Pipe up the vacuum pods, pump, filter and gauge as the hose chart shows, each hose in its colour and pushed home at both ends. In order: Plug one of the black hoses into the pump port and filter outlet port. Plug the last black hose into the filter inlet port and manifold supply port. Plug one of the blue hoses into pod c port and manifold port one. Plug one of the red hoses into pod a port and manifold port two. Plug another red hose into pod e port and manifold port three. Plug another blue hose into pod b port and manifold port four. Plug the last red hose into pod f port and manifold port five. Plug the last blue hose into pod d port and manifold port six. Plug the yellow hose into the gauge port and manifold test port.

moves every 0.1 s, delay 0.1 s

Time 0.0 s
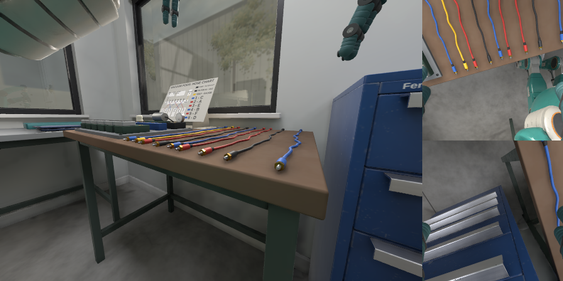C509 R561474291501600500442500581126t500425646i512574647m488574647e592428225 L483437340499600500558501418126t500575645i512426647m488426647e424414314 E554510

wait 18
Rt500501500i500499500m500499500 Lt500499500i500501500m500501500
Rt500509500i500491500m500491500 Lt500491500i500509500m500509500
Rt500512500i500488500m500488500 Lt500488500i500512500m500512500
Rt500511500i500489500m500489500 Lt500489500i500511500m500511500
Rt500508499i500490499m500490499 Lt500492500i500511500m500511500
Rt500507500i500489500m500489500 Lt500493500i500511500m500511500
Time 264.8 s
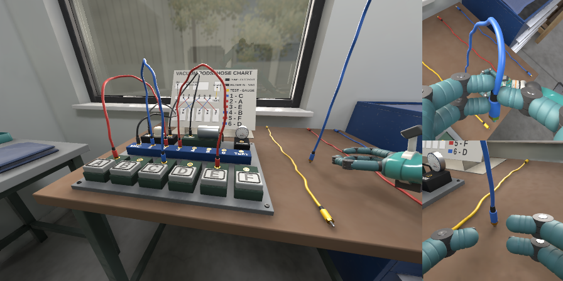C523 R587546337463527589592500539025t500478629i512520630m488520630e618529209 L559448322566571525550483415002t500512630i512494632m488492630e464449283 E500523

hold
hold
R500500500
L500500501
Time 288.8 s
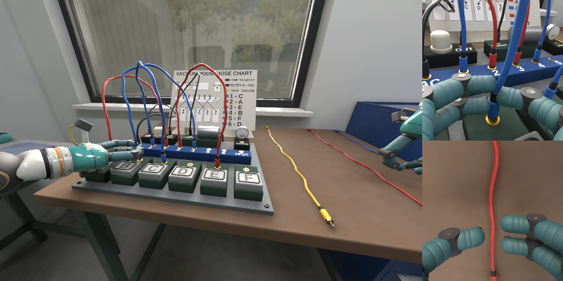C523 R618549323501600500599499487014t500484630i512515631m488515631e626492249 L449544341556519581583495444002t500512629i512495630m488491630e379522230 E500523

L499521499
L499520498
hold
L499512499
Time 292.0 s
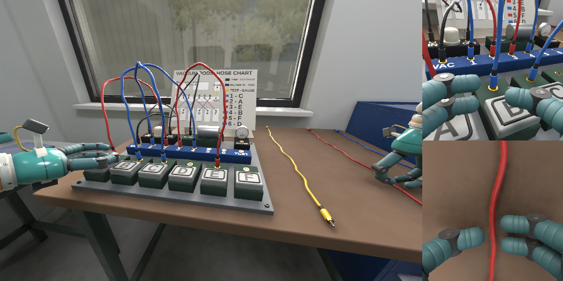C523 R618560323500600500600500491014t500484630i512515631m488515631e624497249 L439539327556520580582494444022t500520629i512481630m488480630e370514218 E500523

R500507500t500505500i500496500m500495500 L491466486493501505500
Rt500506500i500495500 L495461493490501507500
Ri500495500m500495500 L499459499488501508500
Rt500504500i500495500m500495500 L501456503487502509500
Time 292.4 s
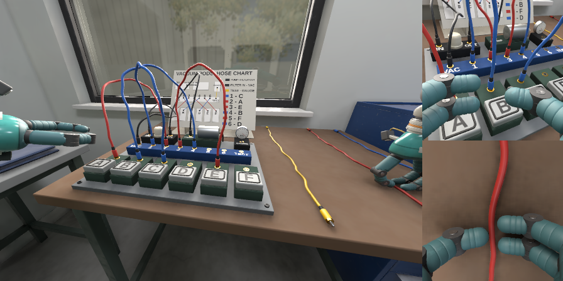C523 R618562323500600500600500491006t500488629i512512630m488512631e624498249 L436525322554535576582495443022t500520629i512481630m488481630e364502214 E500523

Rt500503500i500496500m500495500 L502455504487502510500
R500503499t500503500i500496500m500495500 L503455504487501509500
Rt500504500i500495500m500495500 L504455505488501507500
Rt500499500m500495500 L506454507491502506500
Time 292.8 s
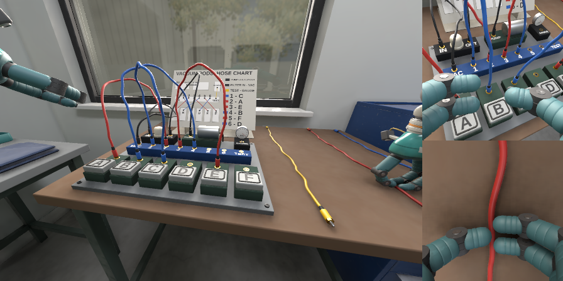C523 R618562323500600501600500491001t500490630i512508631m488508631e624498249 L436506323550556566582495443022t500520629i512481630m488481630e361482224 E500523

Ri500495500m500494500 L507453509494501505500
Ri500494499m500499499 L509453511
L510453512498500501500
Ri500499499m500499499 L510452513499501500500
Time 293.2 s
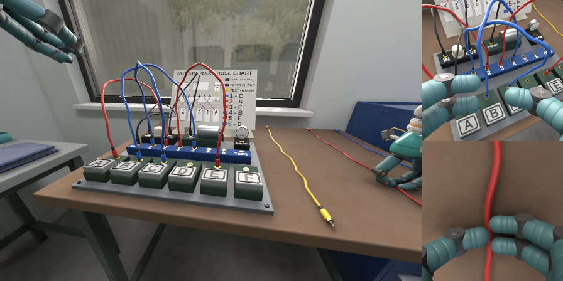C523 R618562323500600500600500491000t500488630i512505631m488506631e624498249 L439487327546564561582496443022t500520629i512481630m488481630e364474237 E500523

Rt500504498i500498498m500496498 L510455513
Rt500506497i500496498m500494498 L506472508
Rt500507496i500495497m500493497 L502490503
hold
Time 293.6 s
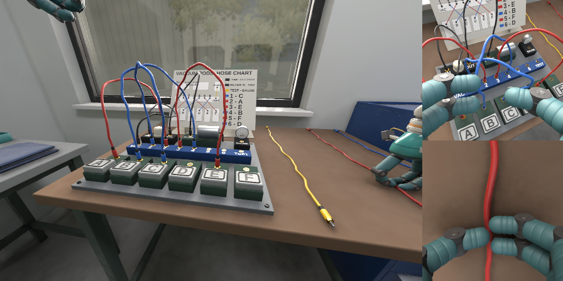C523 R618562323500600500600500491000t500489629i512505630m488505630e624498249 L442472331547565560581495442022t500520629i512481630m488481630e369469248 E500523

hold
hold
hold
R499502500 L522500500496503500500t500502500i500498500m500499500
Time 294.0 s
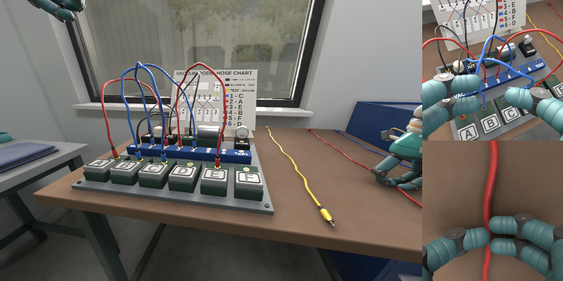C523 R618562323500600500600500491000t500489629i512505630m488504630e624498249 L442472331547564561581495442022t500520629i512481630m488481630e369469248 E500523

R500501500 L544500499491506500500
L554500499489507501500
R501499500 L553499499489507501500
R500487500 L552499498489507500500
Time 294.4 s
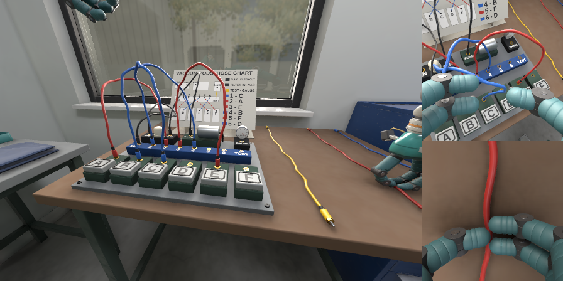C523 R618562323500600500600500491000t500489629i512505630m488504630e624498249 L460472330551571548576489437025t500522629i512479631m488480631e378469260 E500523

R499473500501500500500 L553500498489507500500
R497467502504500501500 L552500498490507500500
R495470502506500502500 L551501499492506500500
R493472504508500503500 L552502499494505498500
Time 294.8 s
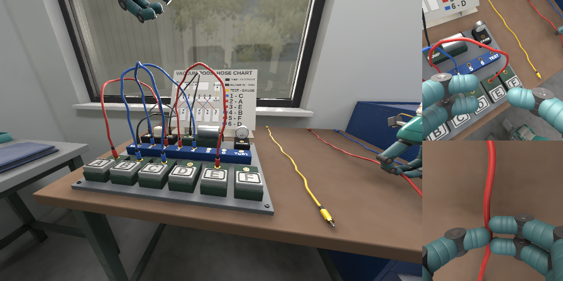C523 R617551324499600504600501491000t500489629i512505630m488504630e626494248 L483472329555578531570478432025t500522629i512479631m488480631e395466275 E500523

R491473505511501503500 L552503500497504496500
R487474506514501504500 L551504501501502495500
R486475507516501505500 L550505501504500494500
R486476508517501506500 L550506502507499492500
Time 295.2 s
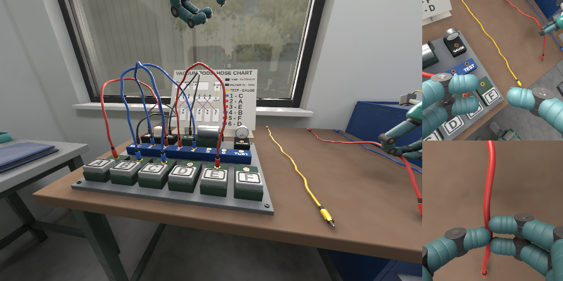C523 R612539327494597522599508491000t500489629i512505630m488504631e630490242 L505473329560576526565473429025t500522629i512479631m488480631e411466283 E500523

R485477507518501506500 L550508503508498491500
R485476508518501505500e508501480 L551508503509498491500
R485476509517500505500 L551507502509498491500
R484476510517499504500 L551508502509498490500
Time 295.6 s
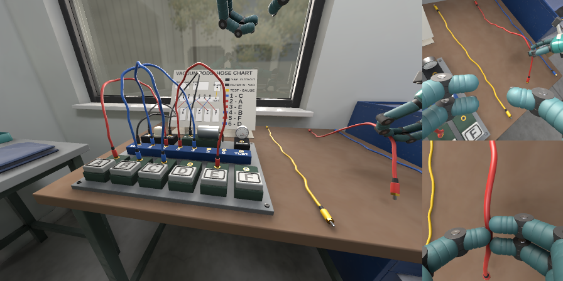C523 R605528331488587547598518493000t500489629i512505630m488504631e634488233 L528475330568564536563473427025t500522629i512479631m488480631e422470287 E500523

R482474511516497503500 L551508503509497490500
R480472514514494501500 L548510503508497491500
R477470517514492499500 L545514503508498492500
R475469519513490496500 L538521504507498494500
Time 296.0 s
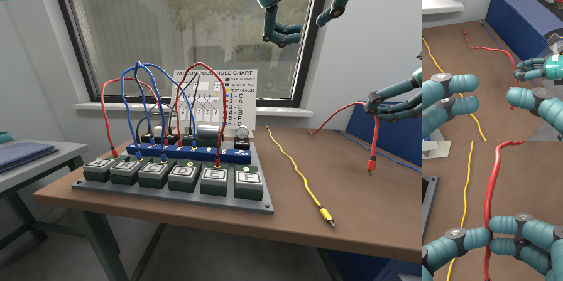C523 R597516336481574564598521504000t500489629i512505630m488504631e635489231 L549479331575549545562474426025t500522629i512479631m488480631e436476289 E500523

R474468520512488495500 L531528504505499495500
R473466520511487494500 L521537505503499496500
R473466521511486493500 L514544505502499498500
R473466521511486493500 L510549505
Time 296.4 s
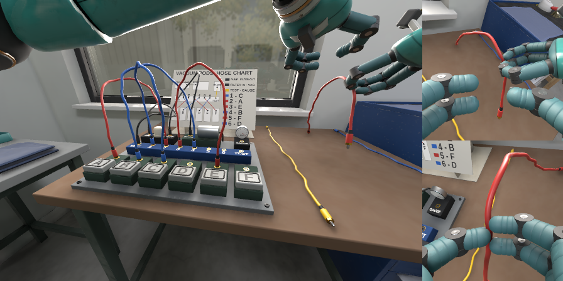C523 R585501345475564573596510525000t500489629i512505630m488504630e632488238 L562492332577541548561474425025t500522629i512479631m488480631e445486287 E500523

R476469519510488494500 L507547504
R484481512506492497500 L504530502
L501511501
R500499500 L500501500
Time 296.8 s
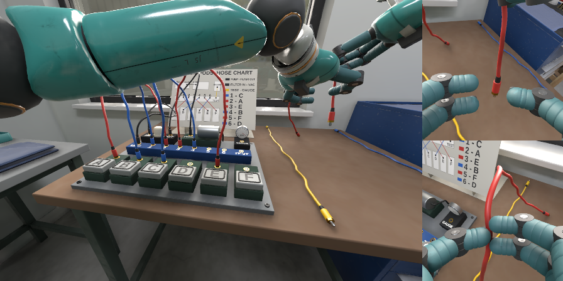C523 R577490352468558575592500539000t500489629i512505630m488504630e628487247 L565507333577541549561475425025t500522629i512479631m488480631e448496284 E500523

L500501500500500500500
hold
R500501500
hold
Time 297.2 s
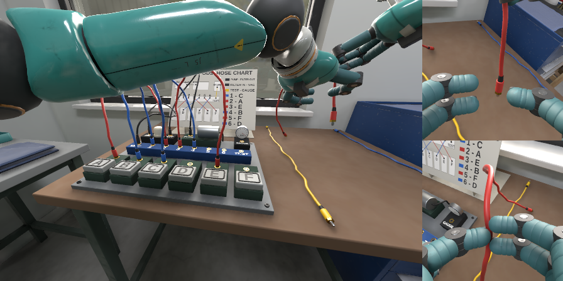C523 R577490352468558575592500539000t500489629i512505630m488504630e628487247 L565507334577540549561475425025t500522629i512479631m488480631e448496284 E500523

hold
hold
hold
hold
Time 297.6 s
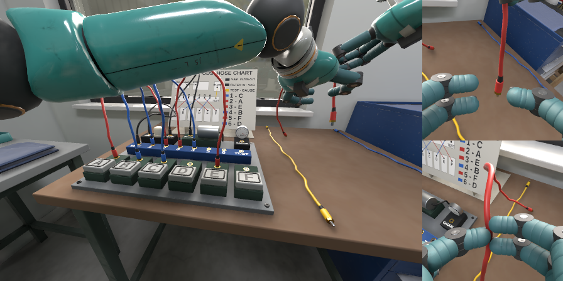C523 R577490352468558575592500539000t500489629i512505630m488504630e628487247 L565507334577540549561475425025t500522629i512479631m488480631e448496284 E500523

hold
L509507502502502500500
L519514503503504500500
L522516504503505500500
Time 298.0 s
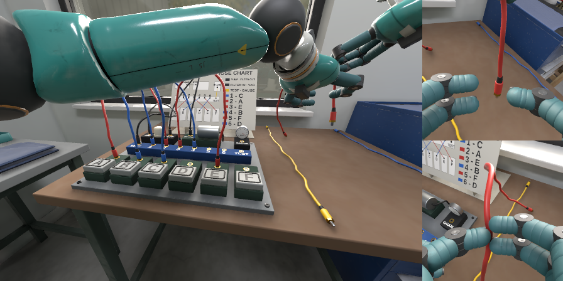C523 R577490352468558575592500539000t500489629i512505630m488504630e628487247 L567509334578540548559476423025t500522629i512479631m488480631e449496284 E500523

L519512505503504500500
L516510505
L514508505501501499500
L512507506
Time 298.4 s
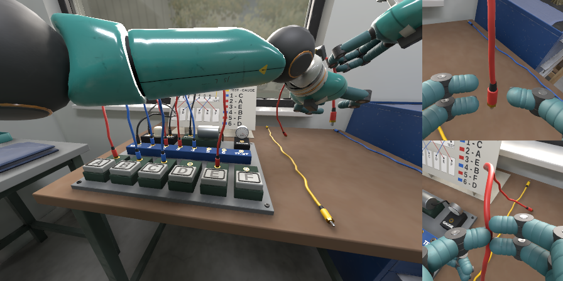C523 R577490352468558575592500539000t500489629i512505630m488504630e628487247 L575514336581538545555478420025t500522629i512479631m488480631e457496283 E500523

L509505506
L506502503
hold
hold
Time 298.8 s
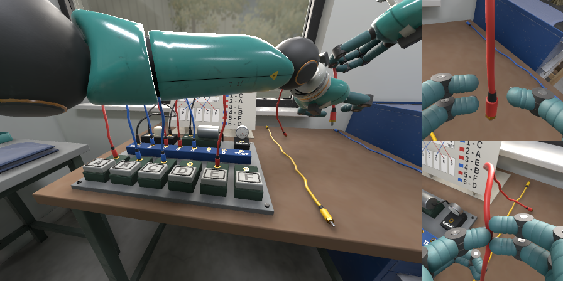C523 R577490352468558575592500539000t500489629i512505630m488504630e628487247 L579516338581538545555478419025t500522629i512479631m488480631e462495282 E500523

hold
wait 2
L500501500500501501500t500495500i500504500m500504500
Lt500494500i500505500m500505500
Li500505500m500505500
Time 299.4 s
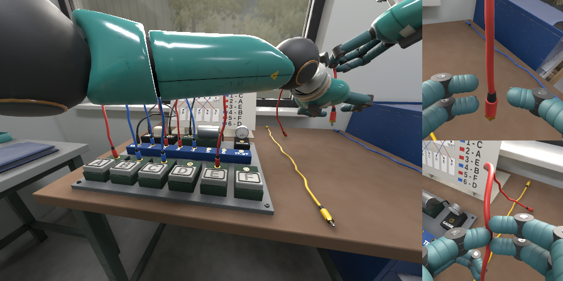C523 R577490352468558575592500539000t500489629i512505630m488504630e628487247 L579516338581538545555479419024t500521629i512480631m488480630e462495282 E500523

L500500499t500497500i500505500m500505500
Lt500498500i500505500m500505500
Lt500497500i500505500m500505500
Lt500497500i500505500m500505500
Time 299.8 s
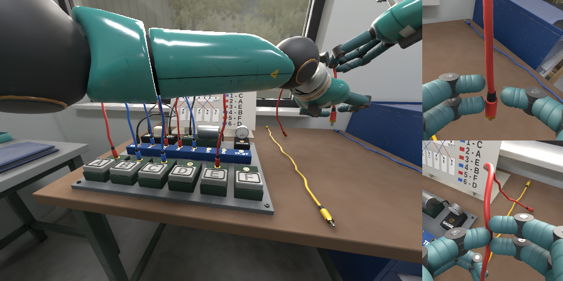C523 R577490352468558575592500539000t500489629i512505630m488504630e628487247 L579516338581538544555479419012t500516630i512486631m488487631e462494282 E500523

Lt500496500i500505500m500505500
Lt500496500i500505500m500505500
Lt500501500i500505500m500500499
Li500506499m500499499
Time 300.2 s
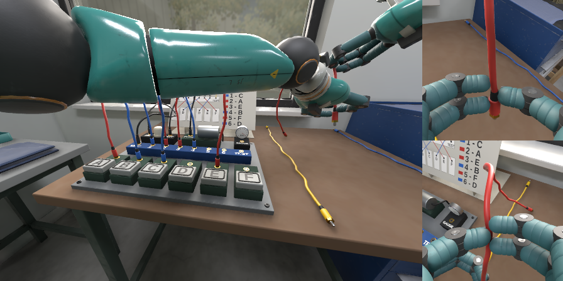C523 R577490352468558575592500539000t500489629i512505630m488504630e628487247 L579516338581538544555479419005t500513630i512490631m488491631e462494282 E500523

Li500506499
Lt500500499i500506499
Li500506499
Lt500496498i500502498m500501499
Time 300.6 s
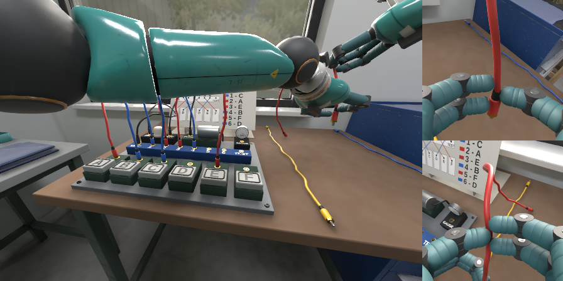C523 R577491352468558575592500539000t500489629i512505630m488504630e628487247 L579516338581538544555479419006t500516631i512494632m488490630e462494282 E500523

Lt500493497i500503497m500503499
hold
hold
hold
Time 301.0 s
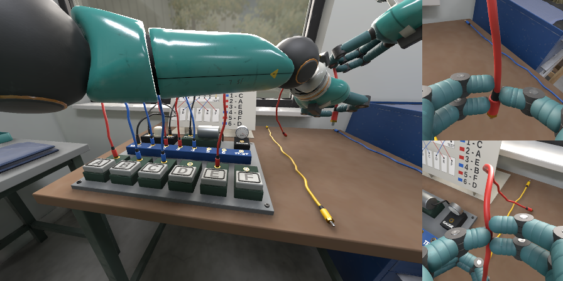C523 R577490352468558575592500539000t500489629i512505630m488504630e628487247 L579516338581538544555479419005t500514630i512494631m488491630e462494282 E500523

hold
hold
Rt500505497i500497498m500497498 Lt500493496i500507497m500505498
Rt500498499i500505500m500506500 Lt500489493i500510494m500508496
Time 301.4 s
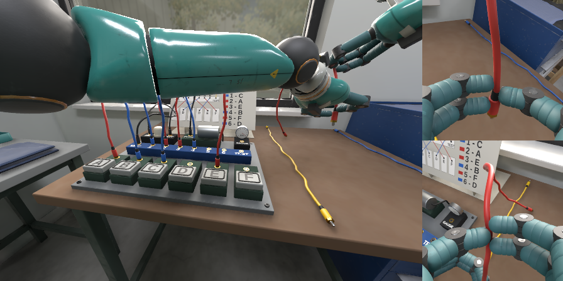C523 R577490352468558575592500539000t500489629i512505630m488504630e628487247 L579516338581538544555479419005t500514630i512494631m488491630e462494282 E500523

Rt500491500i500513500m500514500 Lt500488493i500511494
Rt500489501i500514500m500515500 Lt500488493
Rt500491501i500512500m500512500 Lm500508495
Ri500506500
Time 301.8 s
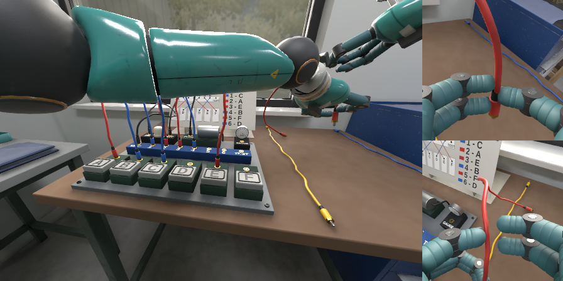C523 R577490352468558575592500539015t500483629i512515630m488515630e628487247 L579516338581538544555479419003t500513630i512494631m488492630e462494282 E500523

hold
hold
hold
hold
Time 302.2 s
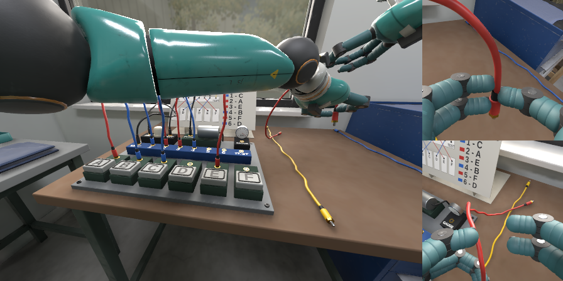C523 R577490352468558575592500539025t500478630i512520630m488521630e628487247 L579516338581538544555479419003t500513630i512494631m488492630e462494282 E500523

hold
hold
R505498490501500500500
R513494475502500499500
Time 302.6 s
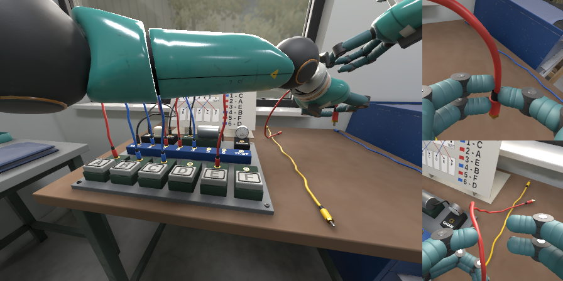C523 R577490352468558575592500539025t500478630i512520630m488521630e628487247 L579516338581538544555479419003t500513630i512494631m488492630e462494282 E500523

R519498466503500499500
R520508465504500499500e518498455
R521520467504500499500e515505452 L496489498499503500500
R522530468505501499500 L489472495497509500500
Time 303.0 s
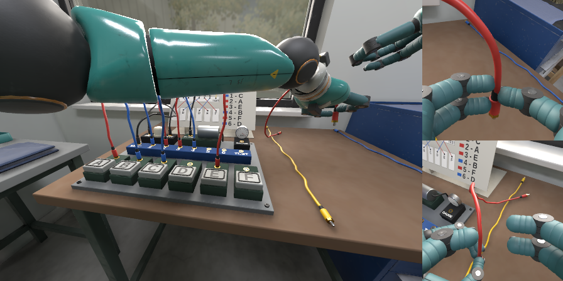C523 R584491339469555578592497539025t500478630i512520630m488521630e635485232 L579516338581538544555479419003t500513630i512494631m488492630e462494282 E500523

R524535468505501500500 L484461493496513501500
R526535468504500501500 L483457491495514501500
R529534467502500502500 L485457489495513502500
R530532466501501503500 L485457489496511503500
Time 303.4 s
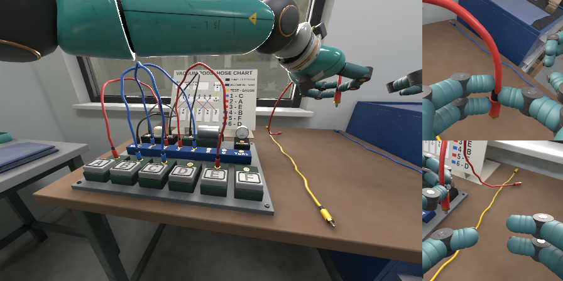C523 R594504325469549581592494538025t500478630i512520630m488521630e639490210 L573503335586541529542475413003t500513630i512494631m488492630e454482287 E500523

R531529466500501503500 L486458489497507505500
R532528466500501504500e489520455 L487459489497502507500
R524521474 L488459489497497509500
R511510488500500502500 L488460489497493511500
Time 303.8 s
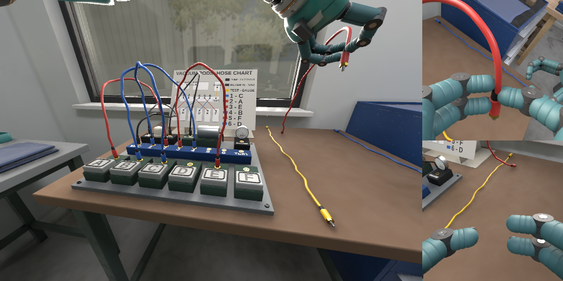C523 R607517311468547582593498537025t500478630i512520630m488521630e636498189 L567485330585549519535473410003t500513630i512494631m488492630e450471289 E500523

L489461489498491512500
L489462490498490513500m500508496
L491465491498491511500
L493468491499493509500
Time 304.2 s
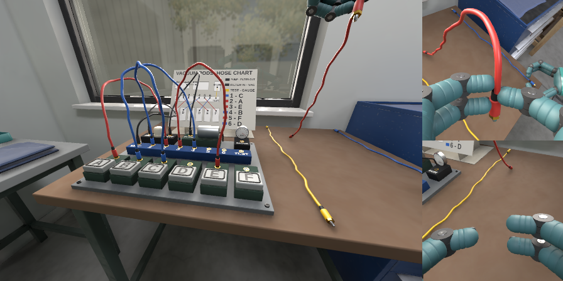C523 R610519308467546582593500537025t500478630i512520630m488521630e635500185 L561469326573563527550477417003t500513630i512494632m488492630e450451287 E500523

L495473494499495507500
L496476496499497505500i500511493
L498480498500498503500
L500483499
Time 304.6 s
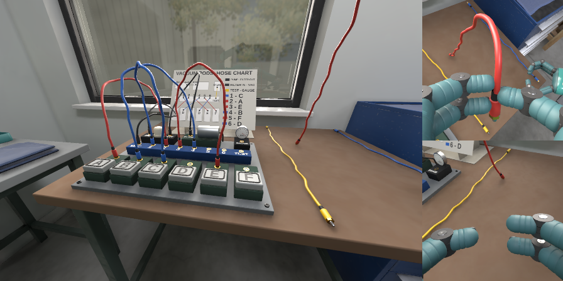C523 R610519308467546582593500537025t500478630i512520630m488521630e635500185 L559457323563571531559482421003t500513630i512494632m488492630e454439283 E500523

L500484500
L500484500
L500487499
hold
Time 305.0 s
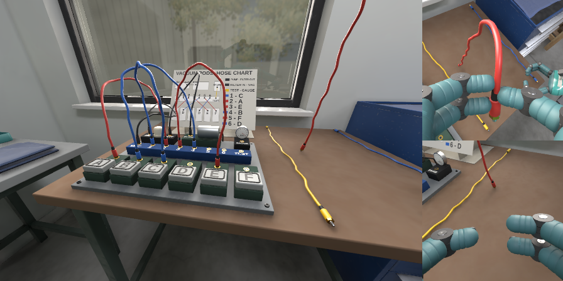C523 R610519308467546582593500537025t500478630i512520630m488521630e635500185 L558449323562572532560483422003t500513630i512494632m488492630e456435281 E500523

hold
hold
hold
hold
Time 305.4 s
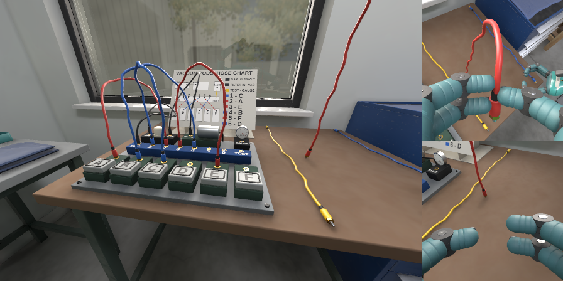C523 R610519308467546582593500537025t500478630i512520630m488521630e635500185 L558448323562572532560483422003t500513630i512494632m488492630e457434280 E500523

hold
hold
hold
hold
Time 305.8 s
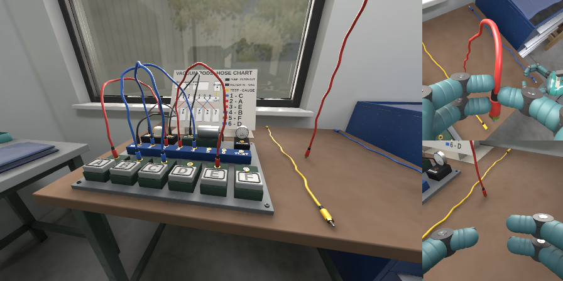C523 R610519308467546582593500537025t500478630i512520630m488521630e635500185 L558448323562572532560483422003t500513630i512494632m488492630e457434280 E500523

hold
hold
hold
hold
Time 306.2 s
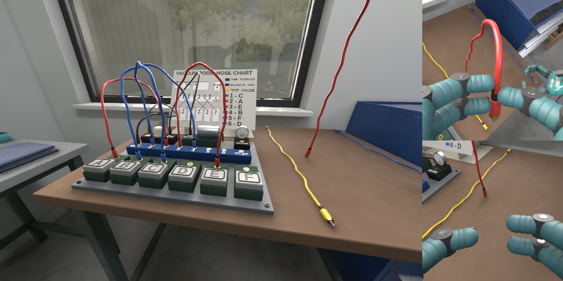C523 R610519308467546582593500537025t500478630i512520630m488521630e635500185 L558448323562572532560483422003t500513630i512494632m488492630e457434280 E500523

hold
hold
R491514513504500501500
R482529527508499502500
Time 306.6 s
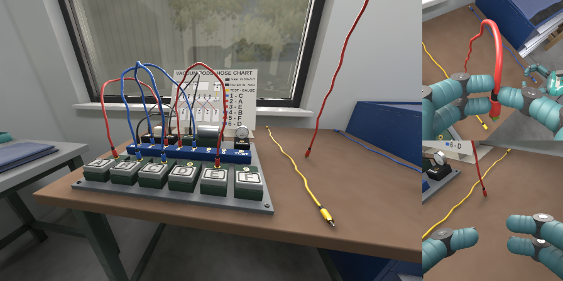C523 R610519308467546582593500537025t500478630i512520630m488521630e635500185 L558448323562572532560483422003t500513630i512494632m488492630e457434280 E500523

R479534533510499502500
R479533533510499502500 L500500501
R478532532510499502500 L500499500500500499500
R478531532510499502500
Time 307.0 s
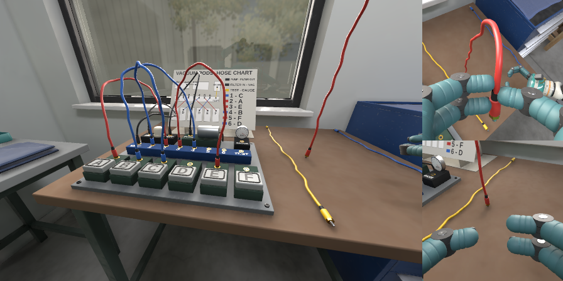C523 R602532321465534587592498538025t500478630i512520630m488521630e630514195 L558448323562572532560483422003t500513630i512494632m488492630e457434280 E500523

R479528532508499502500
R480524533506499502500
R482519533505500501500
R485515530503500500500
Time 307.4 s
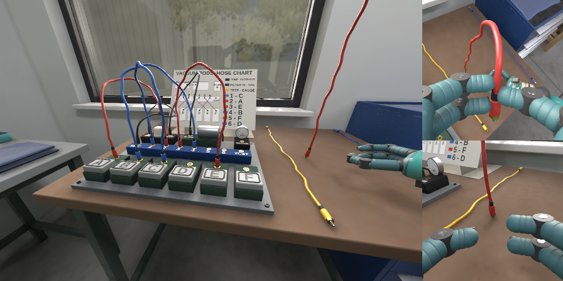C523 R593544335462522590592496539025t500478630i512520630m488521630e618529208 L558448323562571532560483422003t500513630i512494632m488492630e456434280 E500523

R491508519
hold
hold
hold
